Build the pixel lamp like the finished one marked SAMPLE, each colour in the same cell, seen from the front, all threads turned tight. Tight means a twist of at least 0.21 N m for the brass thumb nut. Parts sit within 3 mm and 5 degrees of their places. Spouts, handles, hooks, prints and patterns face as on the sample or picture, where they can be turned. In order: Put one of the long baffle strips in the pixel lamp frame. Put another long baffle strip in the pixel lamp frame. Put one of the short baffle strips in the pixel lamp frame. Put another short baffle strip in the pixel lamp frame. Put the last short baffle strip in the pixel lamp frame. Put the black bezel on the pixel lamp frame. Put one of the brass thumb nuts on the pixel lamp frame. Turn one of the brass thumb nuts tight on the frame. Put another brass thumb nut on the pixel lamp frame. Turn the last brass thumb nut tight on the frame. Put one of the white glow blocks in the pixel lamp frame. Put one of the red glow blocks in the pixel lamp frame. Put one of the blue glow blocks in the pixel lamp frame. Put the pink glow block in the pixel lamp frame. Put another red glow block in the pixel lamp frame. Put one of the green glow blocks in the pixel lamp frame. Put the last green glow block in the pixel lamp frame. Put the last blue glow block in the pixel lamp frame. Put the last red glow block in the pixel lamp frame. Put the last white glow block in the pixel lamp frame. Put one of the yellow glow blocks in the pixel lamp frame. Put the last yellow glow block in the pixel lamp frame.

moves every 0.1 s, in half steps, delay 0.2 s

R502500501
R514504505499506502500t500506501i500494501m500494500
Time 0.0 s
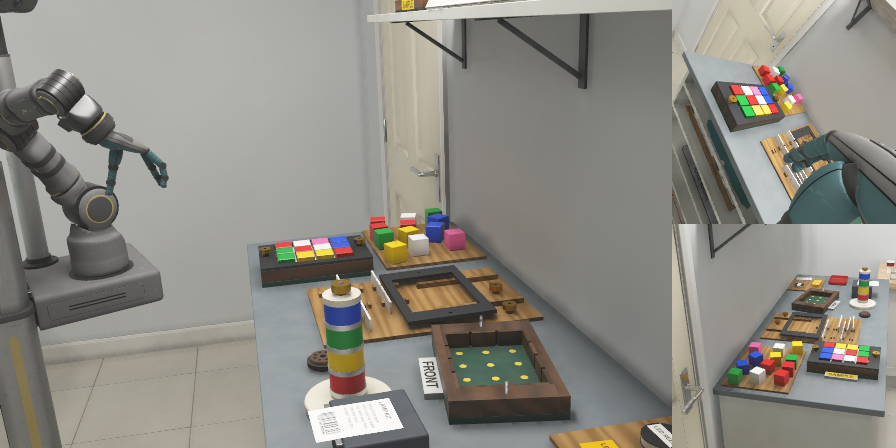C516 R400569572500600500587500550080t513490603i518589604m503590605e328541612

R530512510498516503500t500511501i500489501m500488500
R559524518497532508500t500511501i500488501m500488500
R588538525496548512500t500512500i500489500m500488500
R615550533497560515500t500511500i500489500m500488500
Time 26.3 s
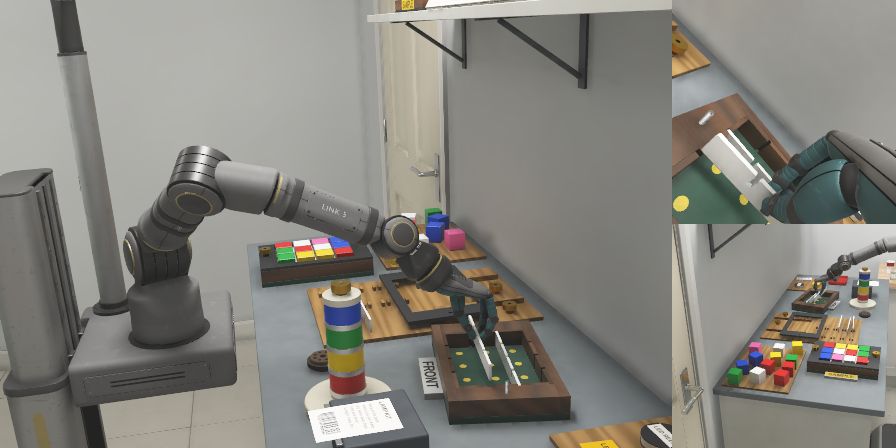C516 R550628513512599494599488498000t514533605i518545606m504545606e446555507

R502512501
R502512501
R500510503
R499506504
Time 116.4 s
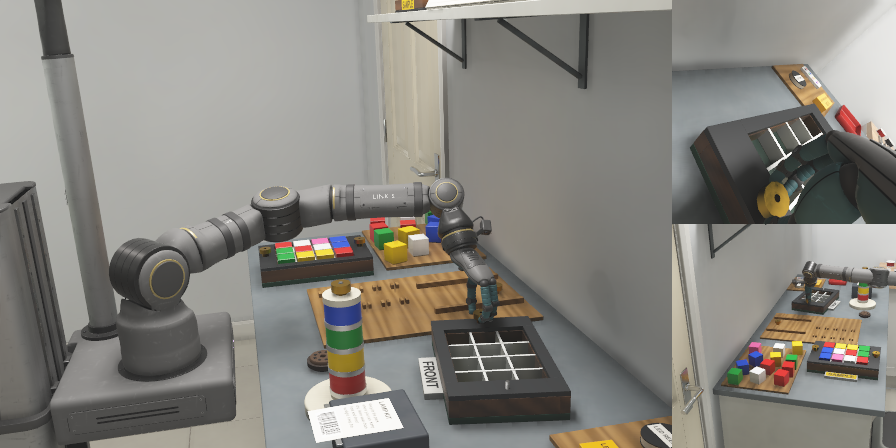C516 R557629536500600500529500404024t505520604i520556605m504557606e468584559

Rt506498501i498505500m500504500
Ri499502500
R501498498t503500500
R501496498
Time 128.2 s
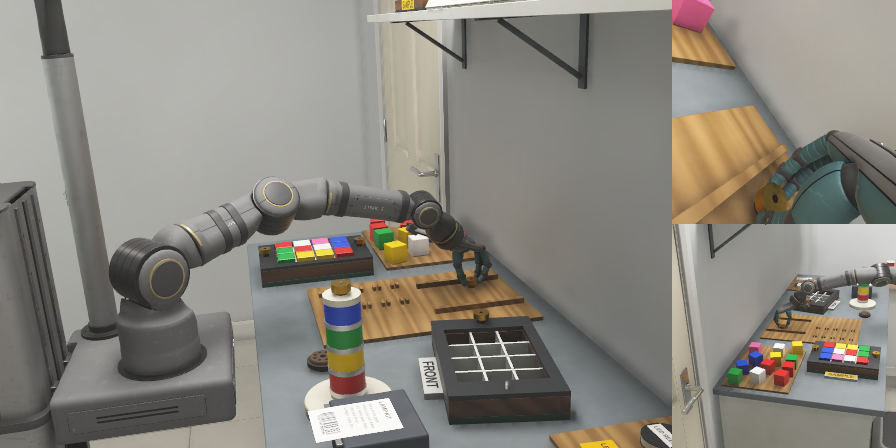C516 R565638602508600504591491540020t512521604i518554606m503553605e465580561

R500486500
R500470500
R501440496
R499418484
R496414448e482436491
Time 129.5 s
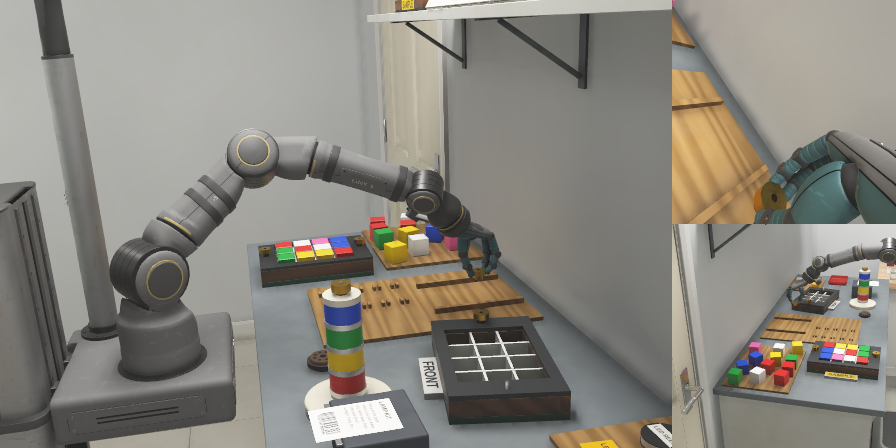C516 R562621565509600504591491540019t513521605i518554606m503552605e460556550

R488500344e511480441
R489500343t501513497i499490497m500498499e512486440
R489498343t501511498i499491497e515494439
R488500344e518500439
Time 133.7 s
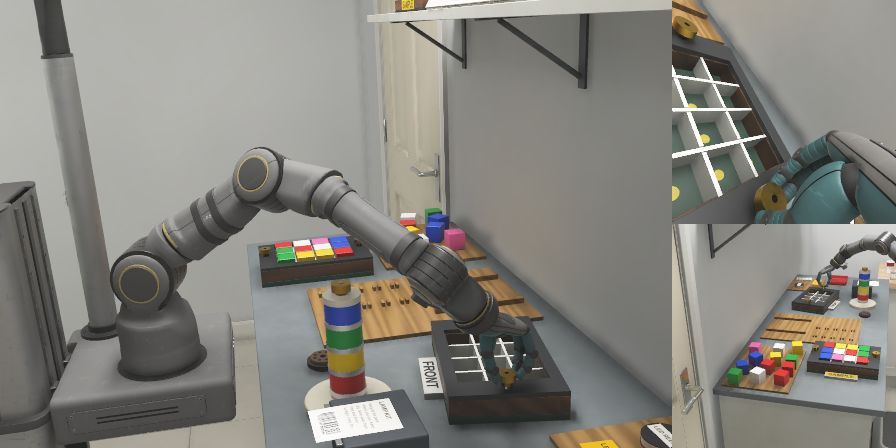C516 R555627478507600502593493537020t513521605i518554605m503552605e471557511

R500500500498544499500e490480540
R500500500498548499500
R500500500500548500500
R500498500500548500500t502513497i500489497
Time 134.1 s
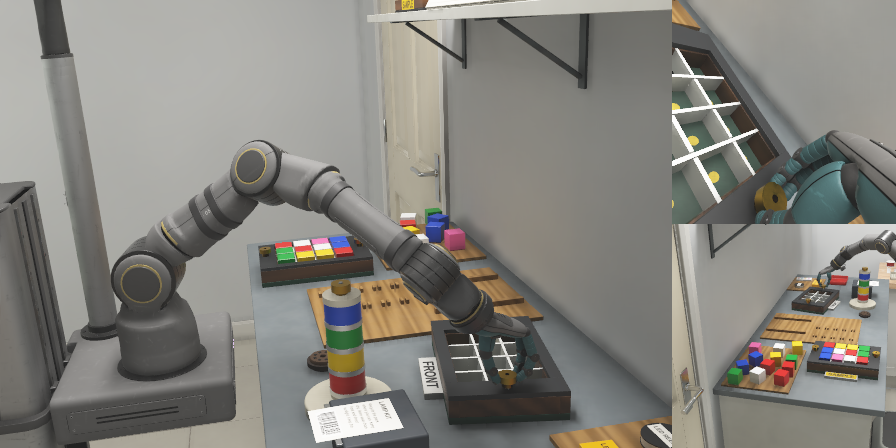C516 R555628478508600501598492519020t513521605i518554605m503552605e469555514

R500500500499548502500
R500500500499548502500
R500500500500548500500t503510498i499491497
R500500500500548500500
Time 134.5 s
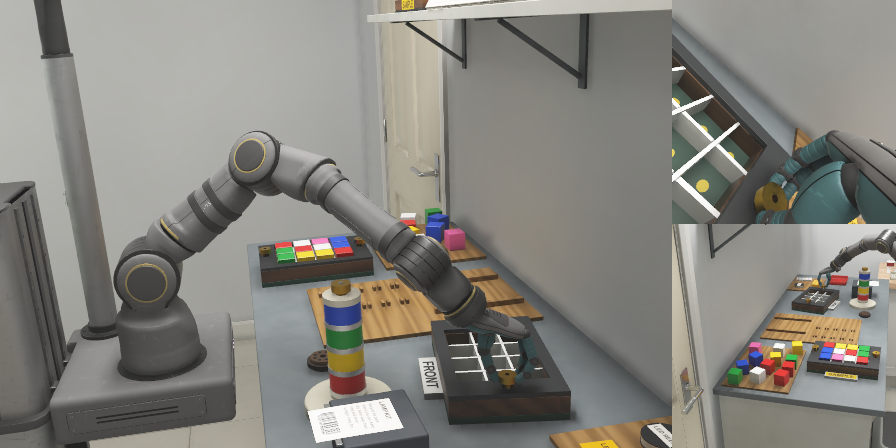C516 R555628478507600499599493489020t512521605i518554606m503553605e468553522

R500500500500548500500
R499500502500548500500t503511498
R500500500500548500500t503512497i499490497e513548567
R502500501500548500500t503513497i499489497
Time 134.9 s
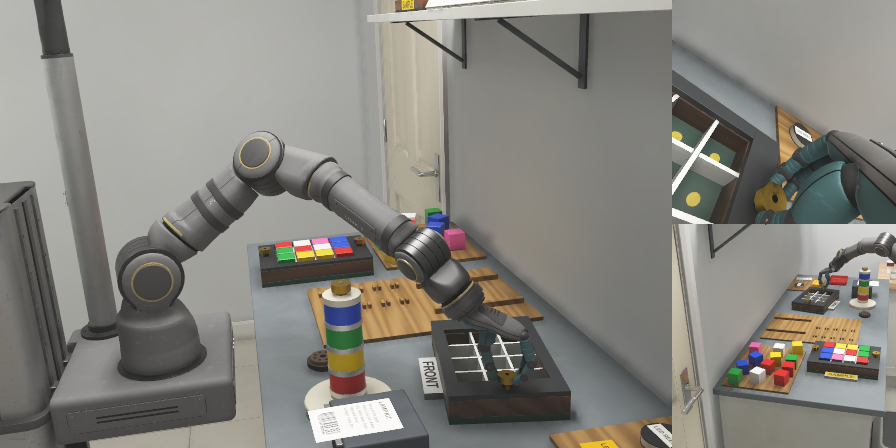C516 R555628478506600497592493461020t512521605i518554605m503553605e468554530

R502498501500548500500t503515496i499488496m500497499
R502498501500548500500
R502500501500548500500
R502500501500548500500
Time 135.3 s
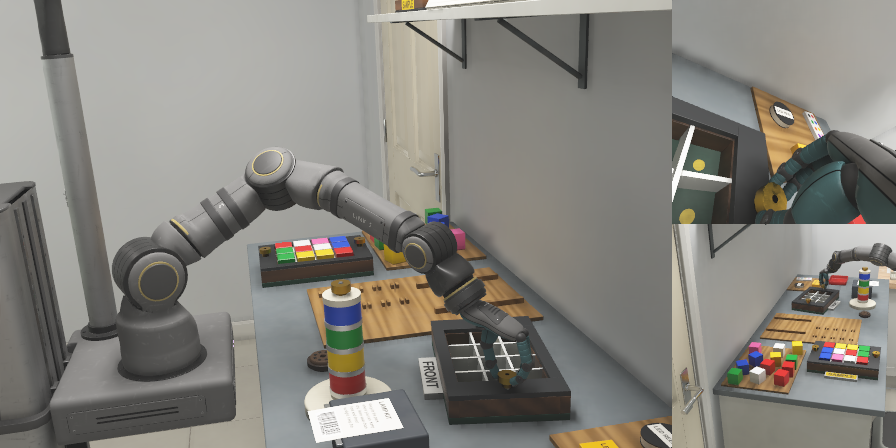C516 R555628478505600495576493436019t512521605i518554606m503552605e470563541

R502500501500550500500
R502498501500546500500
R502500501500532500500
R502500501500516500500
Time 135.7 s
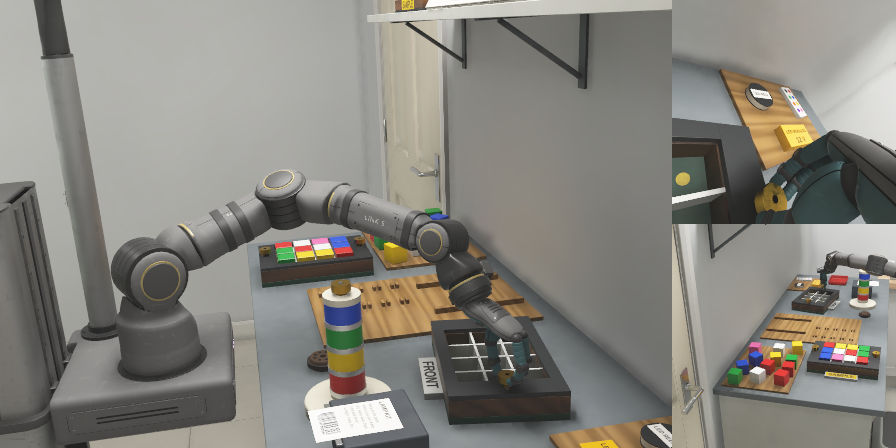C516 R555628478503600494554493416019t512521605i518554605m503552605e473574547

hold
hold
hold
R500498500t503507498i500494498m500498499
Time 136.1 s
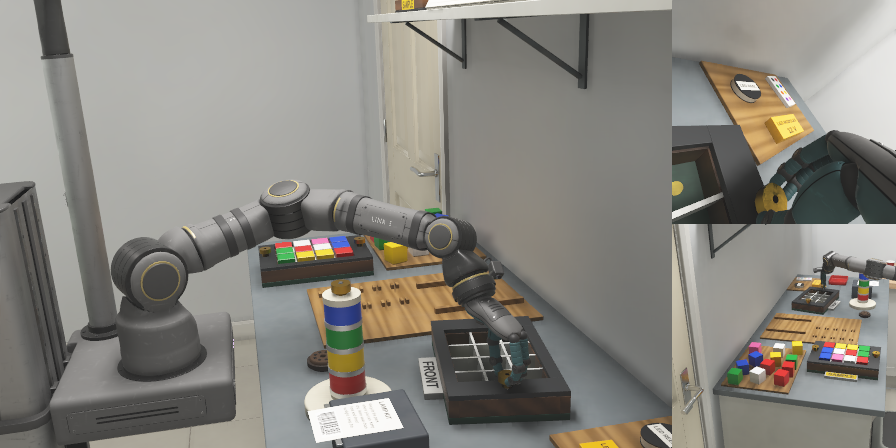C516 R555628478502600493545493411019t512521605i518554605m503553605e474579547

Rt500501500i500499500m500499500
Rt500499500i500501500m500501500
R502500501t500499500i500502500m500502500
R503500500508500503500t500498500i500502500m500503500
R503500500514494505500t500497500i500502500m500503500
R503498500514466505500t501493500i500508500m500511500
R501498498508434503500t501488500i500513500m500515500e486432475
R498500499502412501500t501485500i500517500m501517500
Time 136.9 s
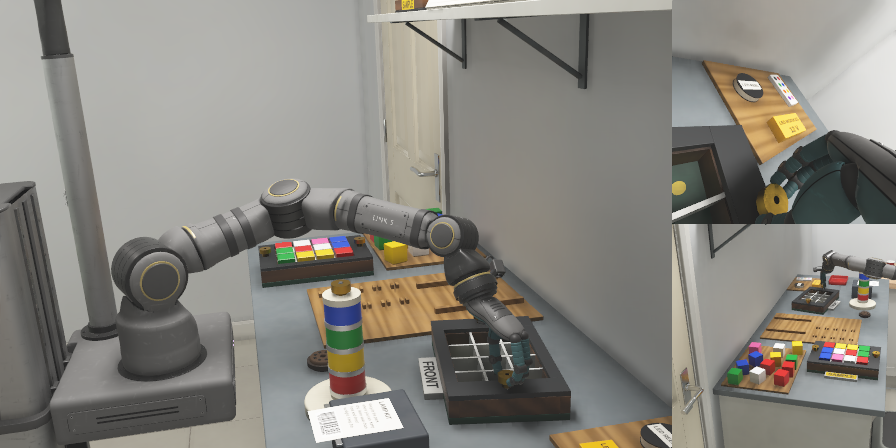C516 R555628478501600497546496411026t511518605i518557606m503556606e475578545

R498500496500404500500i500514500m501513500
R498500499500402500500e481418414
R501498498500408500500
R500498500500436500500
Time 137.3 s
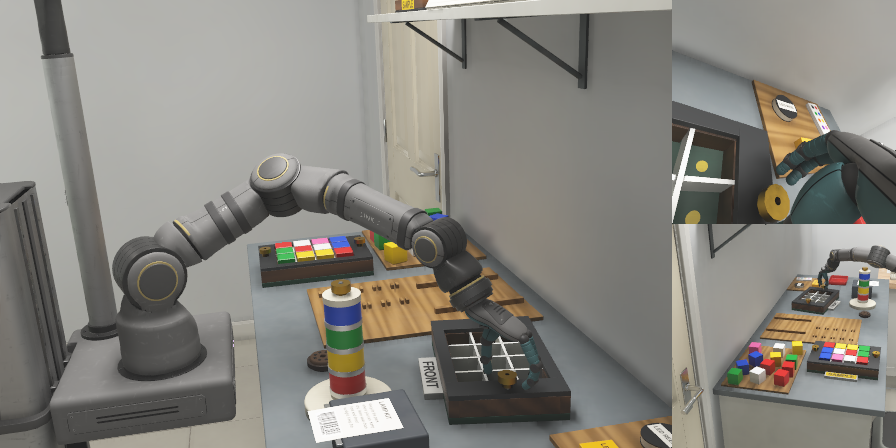C516 R555628479500600500580500440057t512504605i518574606m503573606e472564539

R501496498500466500500
R500498500
hold
hold
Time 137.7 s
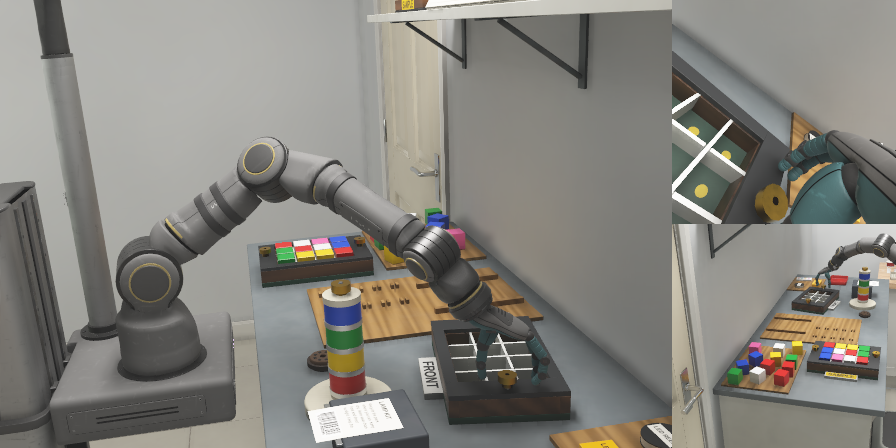C516 R555628478500600500598500479063t512501605i518577606m504577606e470556527

hold
hold
R500500497
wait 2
R500500500
hold
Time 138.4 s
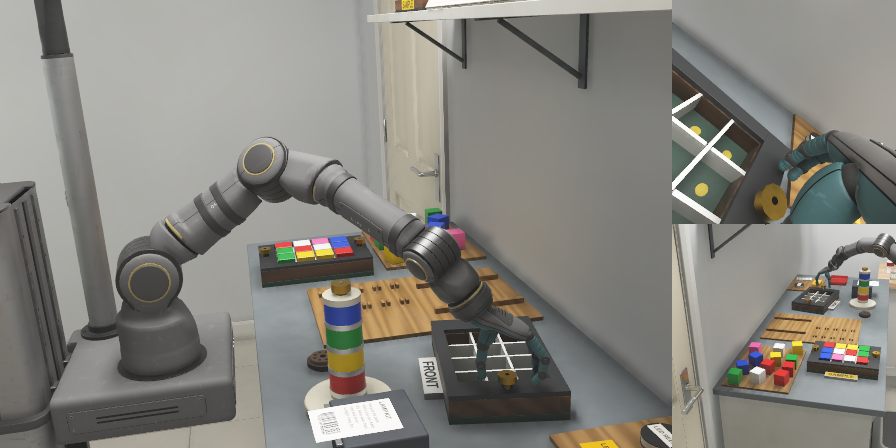C516 R555628478500600500598500480063t512501605i518577606m504577606e470556526

hold
R512500497
R523500492
R532500491
R532500494
R528500506
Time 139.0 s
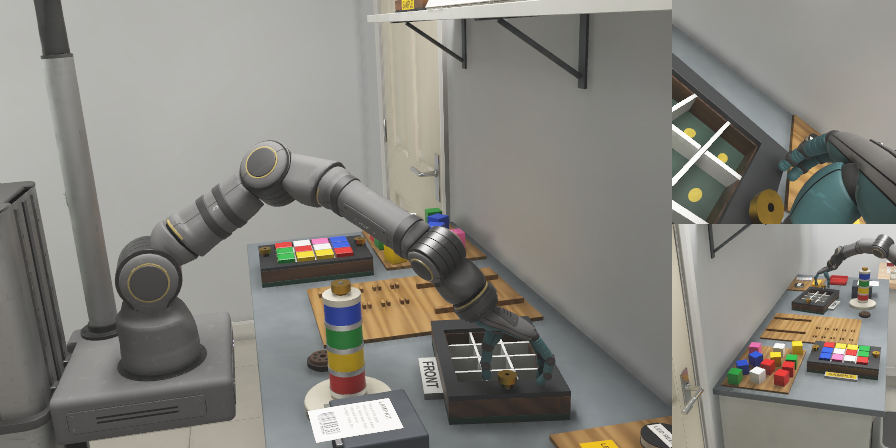C516 R558628478500600500598500480063t512501605i518577606m504577606e471558525

R525500516
R527500520t501505500
R531498515t503509501
R534498501t502511501
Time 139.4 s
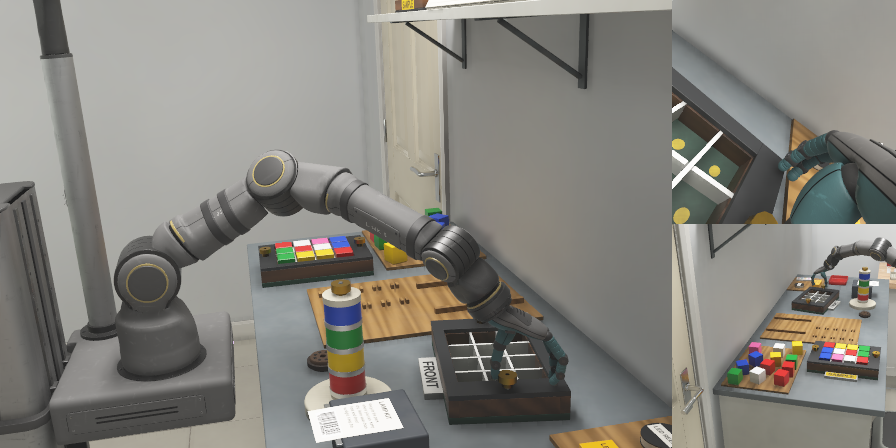C516 R562628478499600500598501480069t511495604i518577606m504577606e474562524

R531500485t499510501
R520500473t498509500
R509500467t496506500
R497502463t495505500
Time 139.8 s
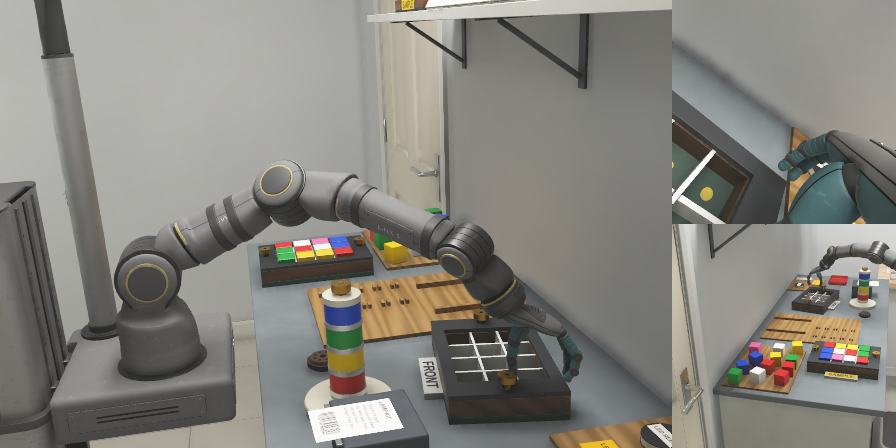C516 R567628479499600500598501480062t516502605i518577606m504577606e476566523

R489500467t497500500
R479498477t499496500
R473498485t500495500
R471500499
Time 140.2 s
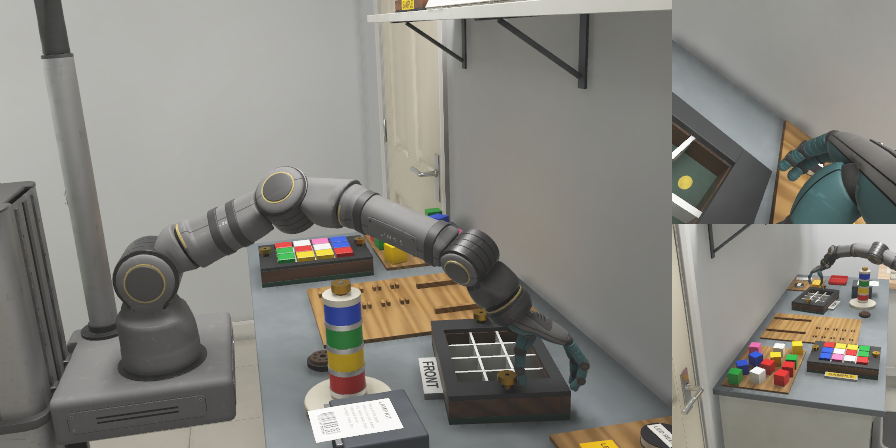C516 R567628473500600500598500480057t512507605i518577606m504577606e477567519

R473500513e488478523
R479500525t501497500
R488500533t502497500
R501500536t505496500
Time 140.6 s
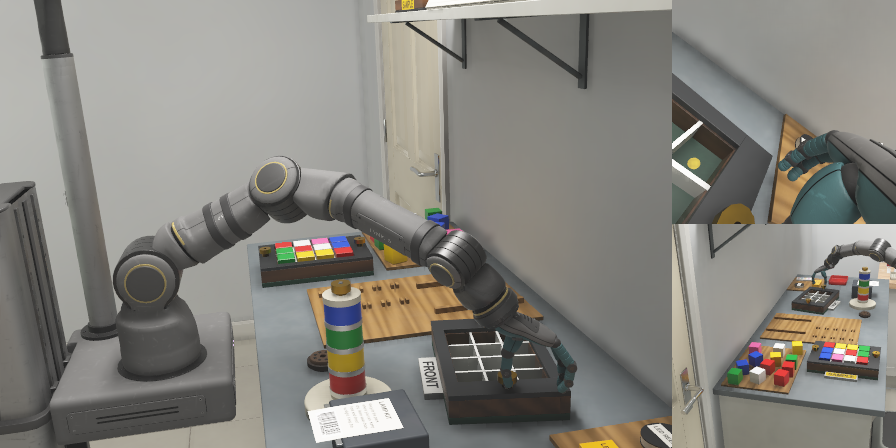C516 R562628473500600500598500480060t510504604i518577606m504577606e475563520

R513500537t508498500
R526498529t510501501
R533498519t511505501
R536498505t508509501
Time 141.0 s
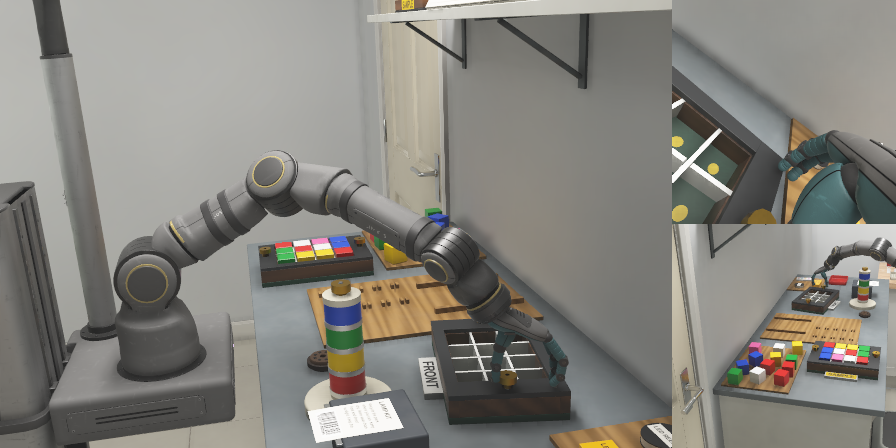C516 R561628478500600500598500481069t507495603i518577606m504577606e474562524

R531502488t503510501
R521500475t499505500
R510500470t496501500
R498500466t495499500
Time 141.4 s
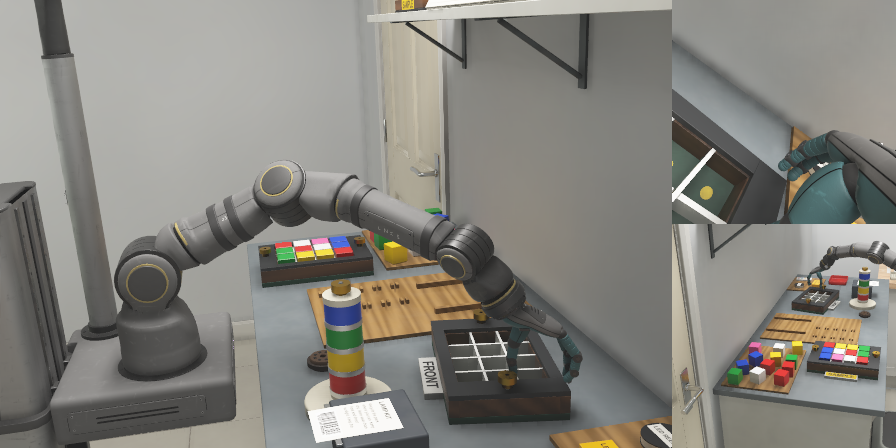C516 R567628479500600500598500480062t518503605i518577606m504577606e476566523

R488500466t495498500
R477500473t494497500
R471498486t495496500
R468498499t496494499
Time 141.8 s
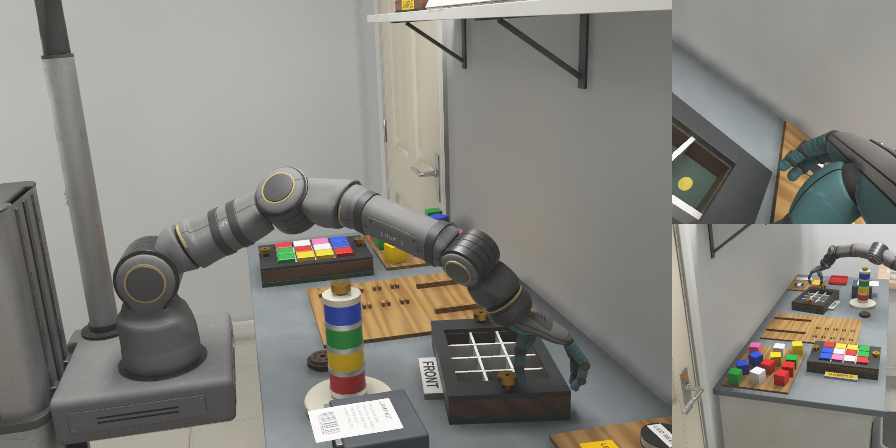C516 R567628473500600500598500480058t515506605i518577606m504577606e477568519

R473498513t500498500
R481500523
R489500532t503500500e491488528
R501500536
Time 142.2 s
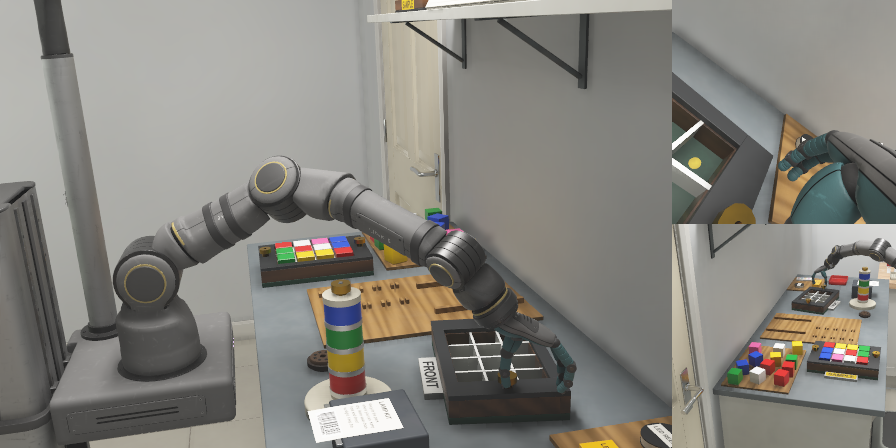C516 R562628473500600500598500480063t510502604i518577606m504577606e475563520

R513500537t506499500
R526500529t509502501
R533500519t510505501
R538500506t509509501
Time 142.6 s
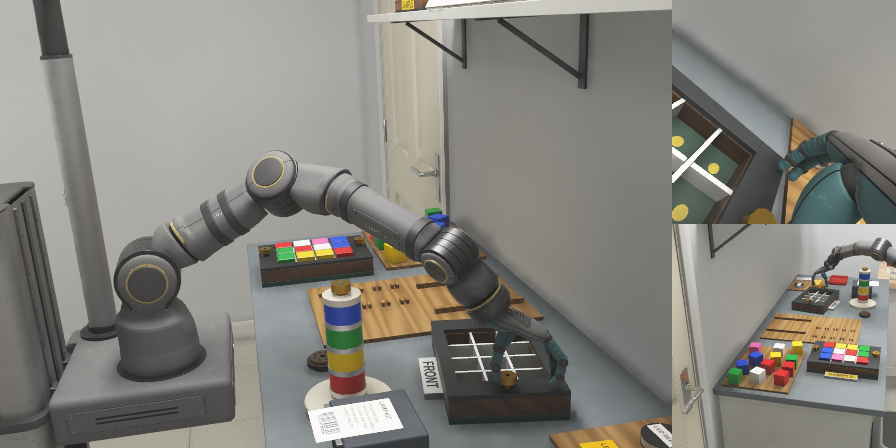C516 R561628478500600500598500481068t507496603i518577606m504577606e474562524

R532500487t503510501
R522500474t500507500
R510500470t497502500
R498500469t496499500
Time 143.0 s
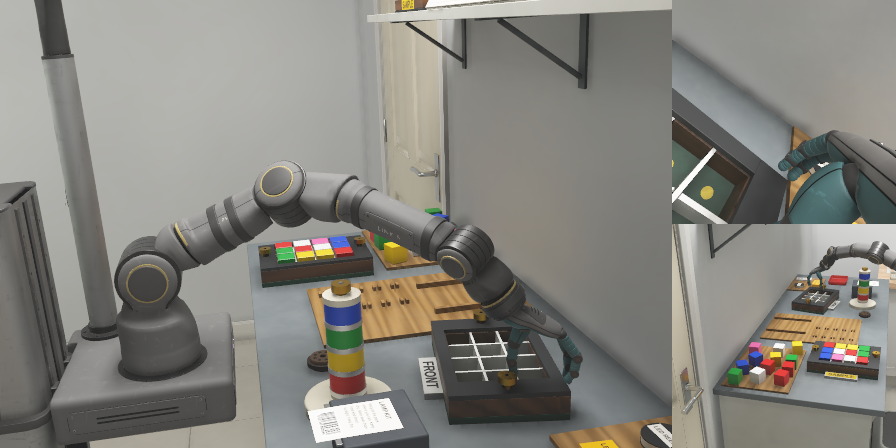C516 R567628479500600500598500480061t518503604i518577606m504577606e476566523

R488498469t496497500
R477498473t495496500
R472500484
R468500499t496494500
